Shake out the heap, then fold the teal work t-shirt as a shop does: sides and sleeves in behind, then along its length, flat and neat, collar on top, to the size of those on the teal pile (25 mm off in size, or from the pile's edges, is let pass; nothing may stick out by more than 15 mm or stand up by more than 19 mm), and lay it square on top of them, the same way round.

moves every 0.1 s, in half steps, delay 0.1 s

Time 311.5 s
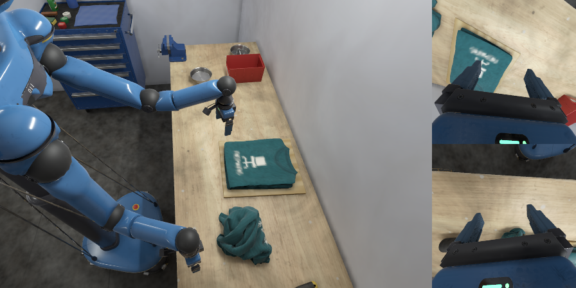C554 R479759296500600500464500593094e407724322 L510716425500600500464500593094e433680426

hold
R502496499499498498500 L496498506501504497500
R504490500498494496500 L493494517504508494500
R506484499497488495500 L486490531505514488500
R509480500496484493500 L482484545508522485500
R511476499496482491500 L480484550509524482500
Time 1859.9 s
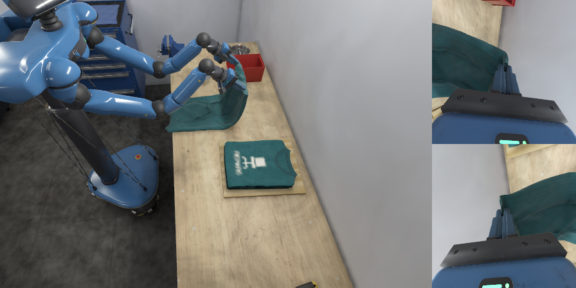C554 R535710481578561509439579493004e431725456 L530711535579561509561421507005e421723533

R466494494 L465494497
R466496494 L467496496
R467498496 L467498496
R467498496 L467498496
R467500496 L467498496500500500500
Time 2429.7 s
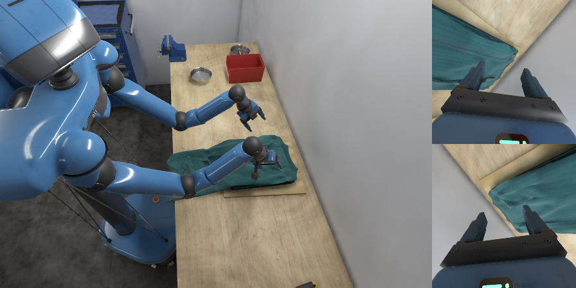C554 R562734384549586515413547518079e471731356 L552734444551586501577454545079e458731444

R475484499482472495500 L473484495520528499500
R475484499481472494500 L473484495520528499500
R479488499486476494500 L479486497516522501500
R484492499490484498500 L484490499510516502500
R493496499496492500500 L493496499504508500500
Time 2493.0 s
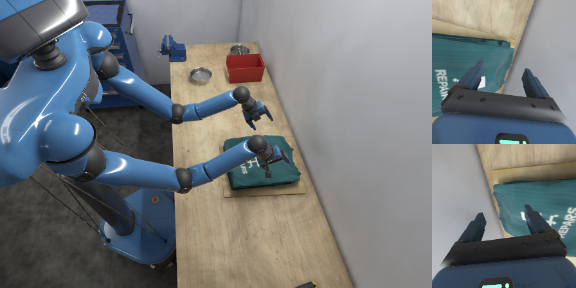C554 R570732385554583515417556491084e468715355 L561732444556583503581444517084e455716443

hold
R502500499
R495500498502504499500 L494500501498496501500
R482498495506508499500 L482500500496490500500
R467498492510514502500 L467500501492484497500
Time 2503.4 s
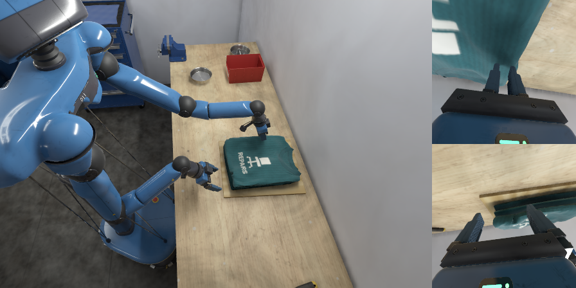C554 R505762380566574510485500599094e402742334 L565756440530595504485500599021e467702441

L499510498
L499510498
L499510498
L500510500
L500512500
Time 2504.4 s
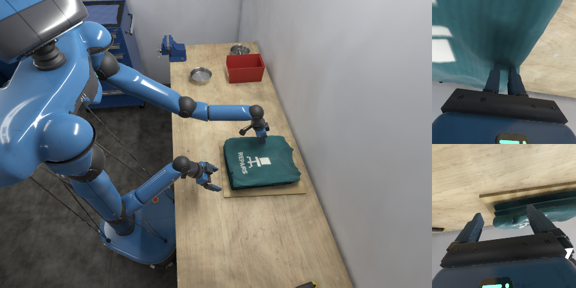C554 R505762380566574510485500599094e402742334 L565762440531595505485500599021e467702440

L500512500
L499512498
hold
hold
L498502501
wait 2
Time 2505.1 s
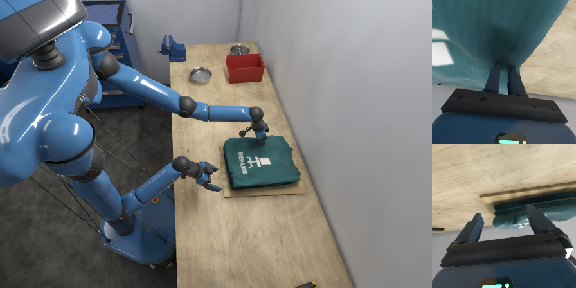C554 R505762380566574510485500599094e402742334 L565764439531595505485500599021e467702440

hold
hold
L500482500
L501462502501498502500
L499452503
L500454500
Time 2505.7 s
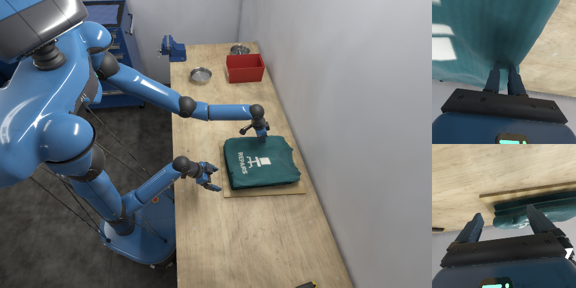C554 R505762380566574510485500599094e402742334 L565759440531595505485500599021e467702440

L498472501
L500490500
L500500500498500501500
hold
hold
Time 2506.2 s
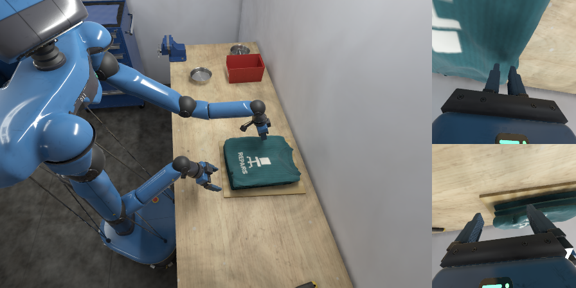C554 R505762380566574510485500599094e402742334 L565754440530595504485500599021e467701440

L488500499
L474500497501500502500
L458502496500500504500
L447504497
L443504497500500504500
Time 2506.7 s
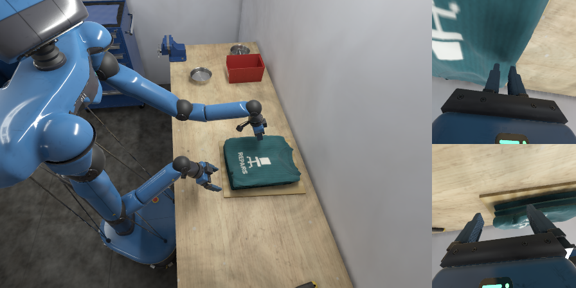C554 R505762380566574510485500599094e402742334 L558754439529596504485500599021e463707440

L443504497500500504500
L445504496500500504500
L445506496500500504500
L456504497500500504500
L469502500
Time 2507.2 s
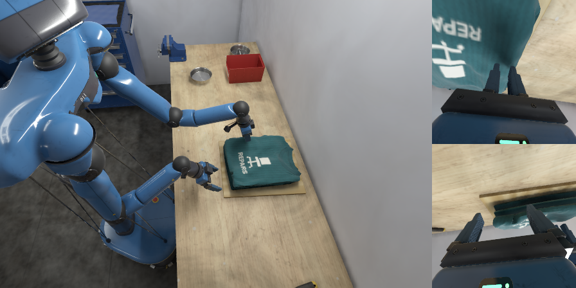C554 R505762380566574510485500599094e402742334 L543756438525597504485500599021e452719440

L484500499499500503500
hold
hold
hold
hold
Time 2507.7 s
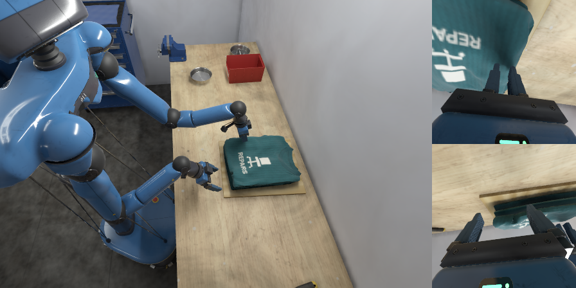C554 R505762380566574510485500599094e402742334 L540756438524597504485500599021e449721440

L500502500
L500506500
L500510500
L499512498
L499512498
L499510498
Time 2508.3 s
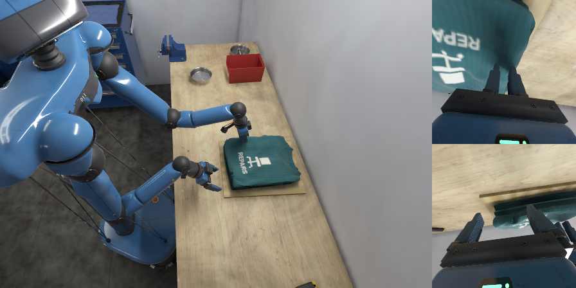C554 R505762380566574510485500599094e402742334 L540758438524597504485500599021e449722440

L500510500
L500510500500502500500
L499510498
L499512498
L499512498
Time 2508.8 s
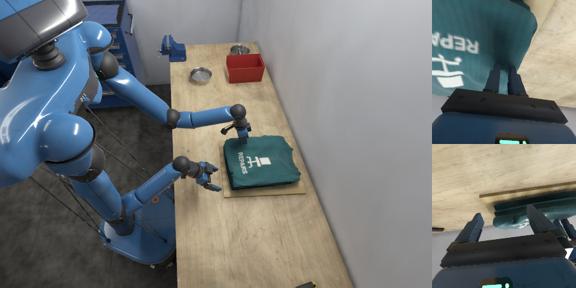C554 R505762380566574510485500599094e402742334 L540761437524597504486500599021e448722440

L500510500
L500510500
L499512498
L499512498
hold
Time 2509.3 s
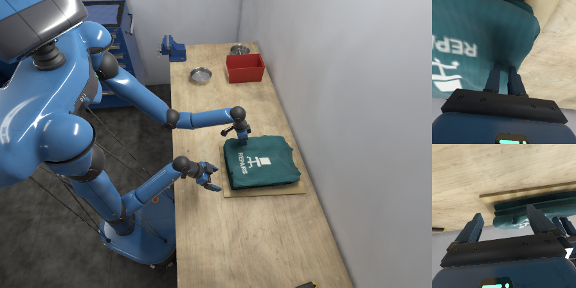C554 R505762380566574510485500599094e402742334 L540764437524597504485500599021e448723440

hold
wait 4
L500494500
L500484500
L500472500
L499464498
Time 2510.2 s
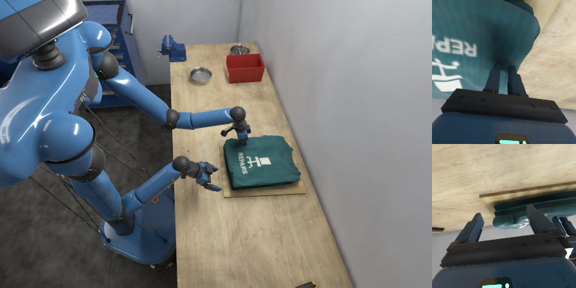C554 R505762380566574510485500599094e402742334 L540763437524597504485500599021e448722440

L499460498
L500460500
L500466500
L500476500500498500500
hold
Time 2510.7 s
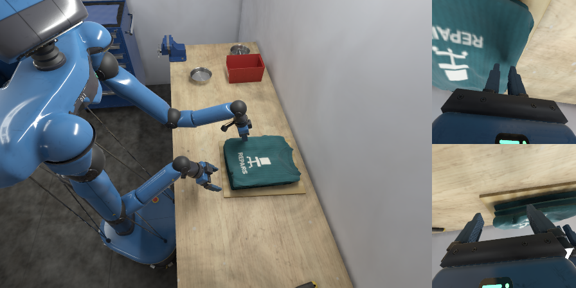C554 R505762380566574510485500599094e402742334 L540753437524597504486500599021e450721440

hold
L500500500
hold
L496500500
L475506499498500505500
L454514496497502512500
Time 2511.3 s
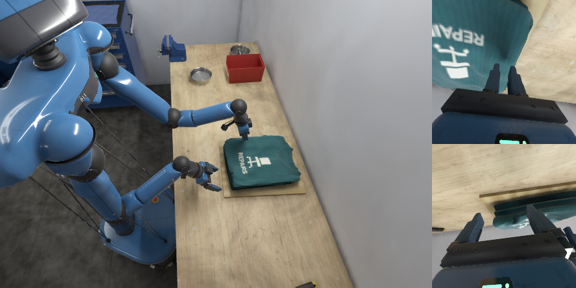C554 R505762380566574510485500599094e402742334 L540752437524597504485500599021e450721440

L445518496498502514500
L446516495499500512500
L465510497499500507500
hold
hold
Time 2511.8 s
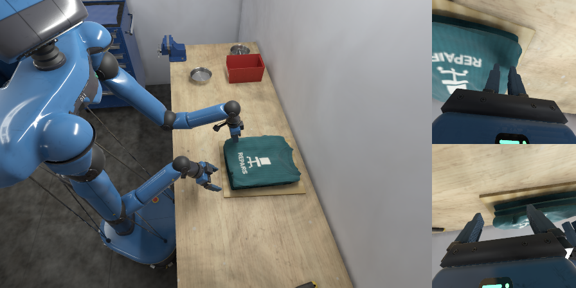C554 R505762380566574510485500599094e402742334 L527756436514599502486500599021e444725440

hold
hold
L500500500
L500504500
L500508500
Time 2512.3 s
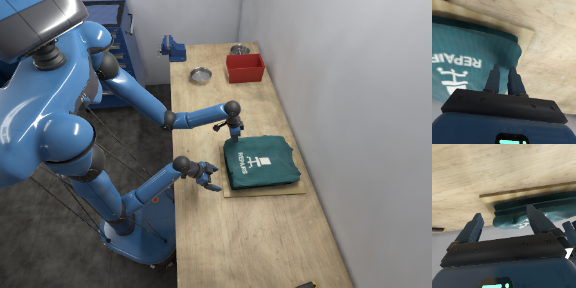C554 R505762380566574510485500599094e402742334 L527756436514599502486500599021e444725440

L499510498
L499512498
L500512500
L500510500
L499510498
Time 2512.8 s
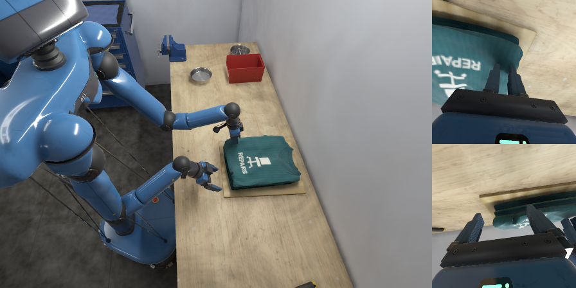C554 R505762380566574510485500599094e402742334 L527759436514599502486500599021e443726440

L499512498
L500512500
L500510500500498500500
L499510498
L499510498
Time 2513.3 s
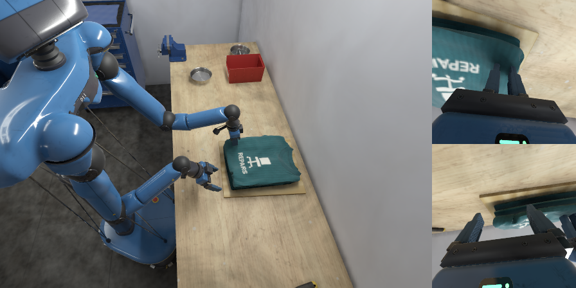C554 R505762380566574510485500599094e402742334 L527762436514599502485500599021e443726440

L500510500
L502510499
L499510498
hold
L500502500
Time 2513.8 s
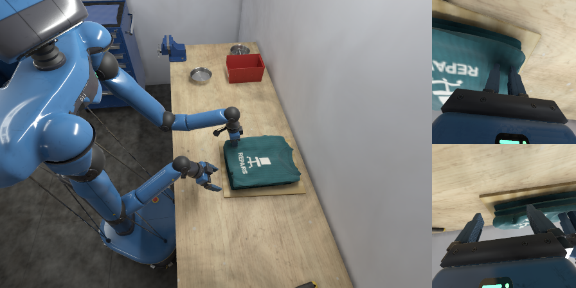C554 R505762380566574510485500599094e402742334 L527765435514599502485500599021e442727440

hold
hold
hold
L500486500
L502470499
L502462499
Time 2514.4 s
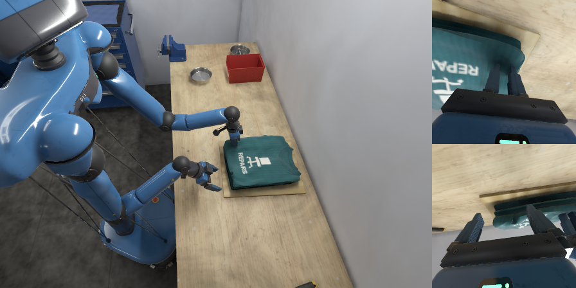C554 R505762380566574510485500599094e402742334 L527763435514599502485500599021e442727440

L499464498
L499478498
hold
hold
hold
L496500511499502503496
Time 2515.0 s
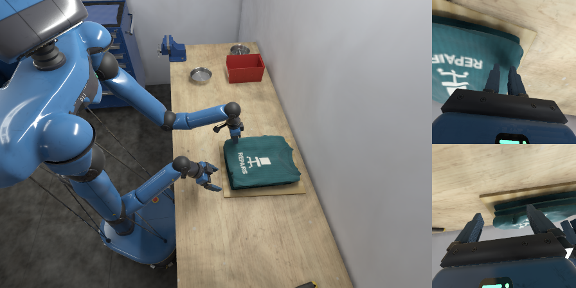C554 R505762380566574510485500599094e402742334 L527757435514599502485500599021e444725439

L492500520500502504490
L487500528500500504500
L484500535498500505486
L484500535498500505500
L484500532500500504495
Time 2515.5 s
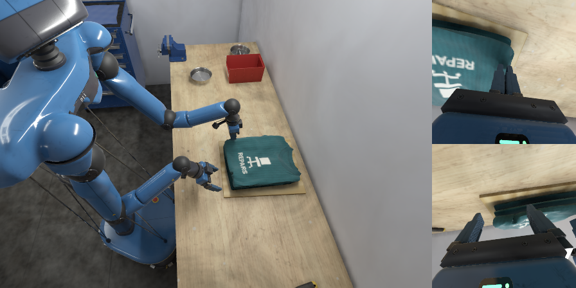C554 R505762380566574510485500599094e402742334 L525757441510599501485500599004e443726442

L485504528500500504500
L485508523500500504500
L485518520
L489530514
L493536508
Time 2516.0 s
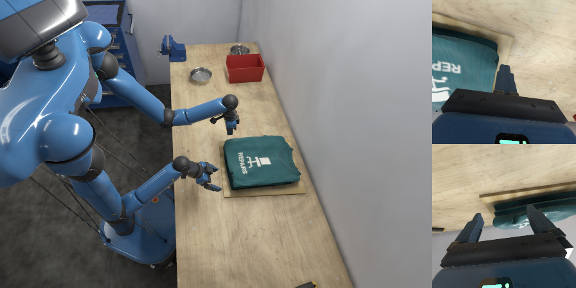C554 R505762380566574510485500599094e402742334 L521760448507600501486500599000e441727445

L497534504
L500526500
L500520500
L500512500
hold
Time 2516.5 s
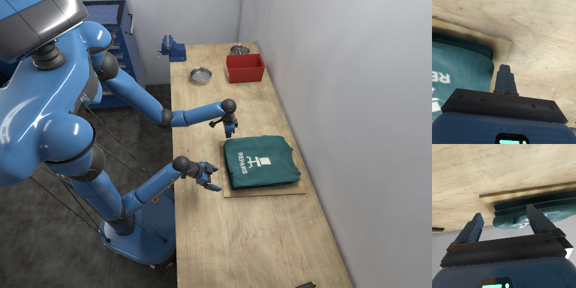C554 R505762380566574510485500599094e402742334 L520768449507600501485500599000e439729445

hold
hold
L500500496
L500500491
L501500488
L502498490
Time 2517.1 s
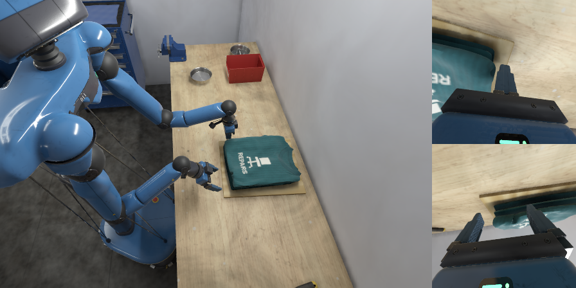C554 R505762380566574510485500599094e402742334 L520768448507600501486500599000e439729445

L500498491
L500500491
L501500493
L501500493
L499500494
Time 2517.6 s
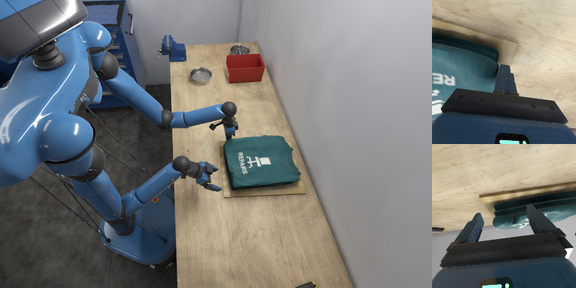C554 R505762380566574510485500599094e402742334 L520768446507600501485500599000e439729444

L499500494
L501498493
L501498493
hold
hold
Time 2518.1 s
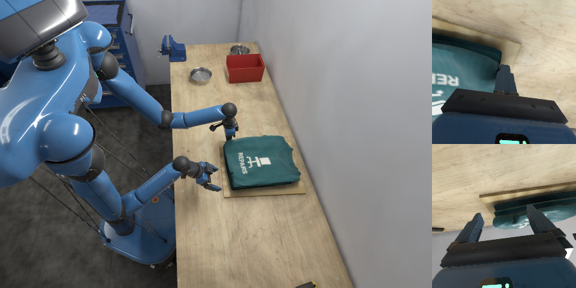C554 R505762380566574510485500599094e402742334 L521768444507600501485500599000e439729443

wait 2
L499500507500498500500
L498498514
L498494514
L498490510
L498482505
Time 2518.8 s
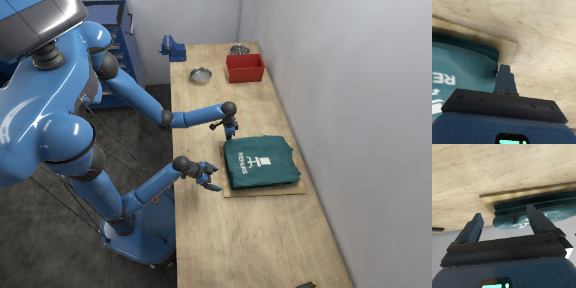C554 R505762380566574510485500599094e402742334 L520768446507600501485500599000e439729444

L496476502
L496468500
L496464500
L497468499
L497474499
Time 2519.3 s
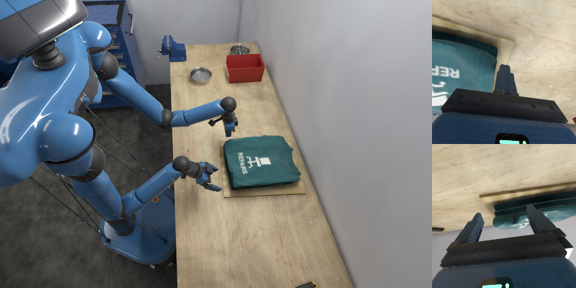C554 R505762380566574510485500599094e402742334 L519761447507600501485500599000e440728444

L498486501
hold
hold
hold
R512484501499500503494 L494496496502500495510
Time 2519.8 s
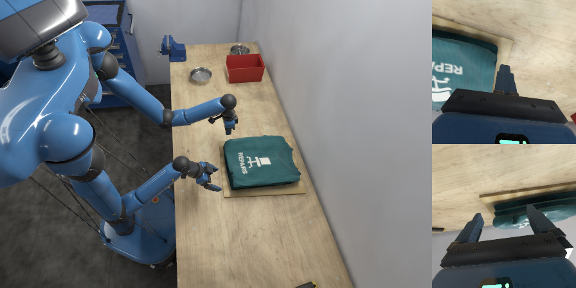C554 R505762380566574510485500599094e402742334 L519757447507600501485500599000e441728445

R524468504498500510481 L487494491501500488519
R539454508496500515500 L479494488503500483500
R553450512495500518470 L476492487505500478531
R560460513496500520500 L475494485504500476500
R561476515499500521483 L475496485502500477520
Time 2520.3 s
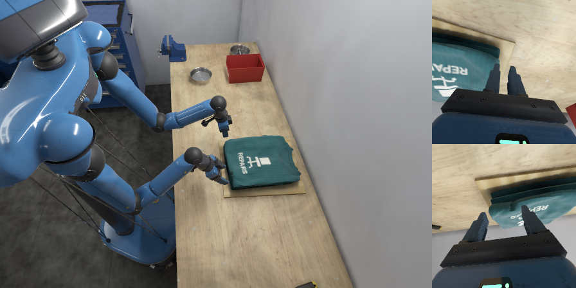C554 R515752382557582508485500599066e417742342 L514756444522598504485500599028e432733443

R563488516498500519500 L477498485503500479500
R569494518497500517491 L477500485504500480509
R571498519497500517500 L477502485504500480500
R575498521497500517492 L480504485504500480509
R576498523497500517500 L480506485502500481500
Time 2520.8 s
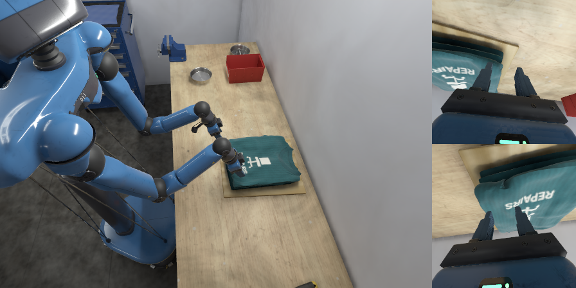C554 R534750387541591506485500599040e442733353 L508756440541591507484500599056e415739442

R576500523497500517493 L480508487502500481511
R573500522499500516500 L480508485503500479500
R573500522499500512500 L475510485503502479516
R572508520499500507500 L474514484503502479500
R570518519501500502496 L474518484504500480511
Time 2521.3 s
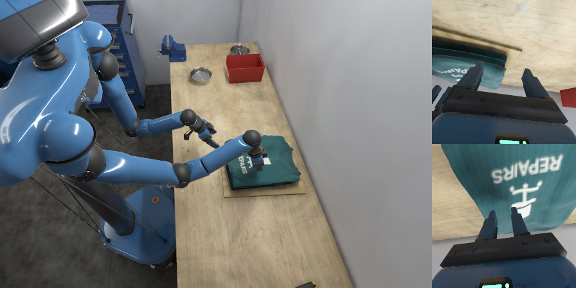C554 R555751393527596504485500599032e465716361 L502758436557581509485500599086e398742442

R557520517 L478518486503500483500
R542516513 L484516490501502488500
R523508506 L491508495
L497502499499500498500
hold
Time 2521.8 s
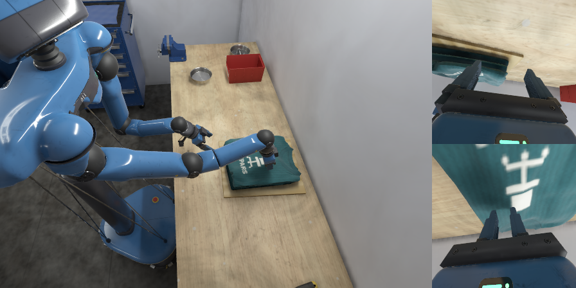C554 R567754397527596504485500599028e476702365 L498762433566574510486500599094e385742445

hold
R498508501
R496514502499498498500
hold
R500502500500500500500
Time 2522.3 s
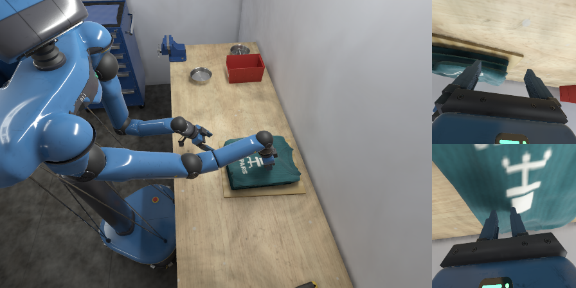C554 R566756397528596504485500599028e476703365 L498762433566574510485500599094e385742445

hold
R500498500
hold
hold
R500502500
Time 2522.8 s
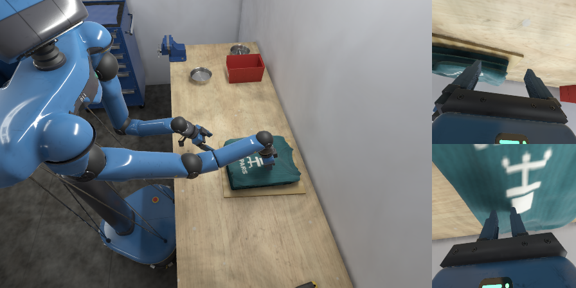C554 R566756397528596504485500599028e476703365 L498762433566574510485500599094e385742445

R500506500
R500508500
R498508501
R498508501
R498510501
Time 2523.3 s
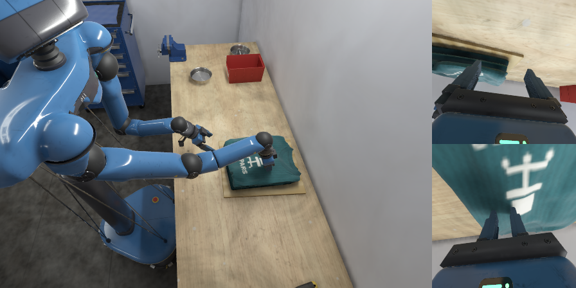C554 R566758397528596504485500599028e476703365 L498762433566574510485500599094e385742445

R501510502
R501508502
R500508500
R498510501
R498510501
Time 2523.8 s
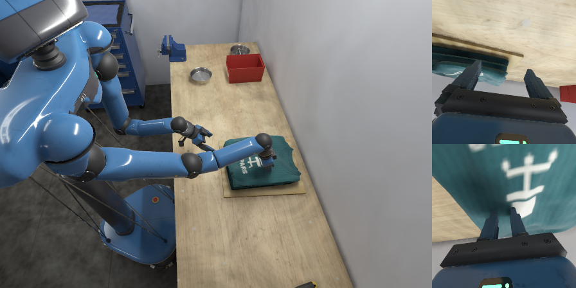C554 R566761397528596504485500599028e476703365 L498762433566574510485500599094e385742445

R500508500
R500508500
R500508500
R500508500
hold
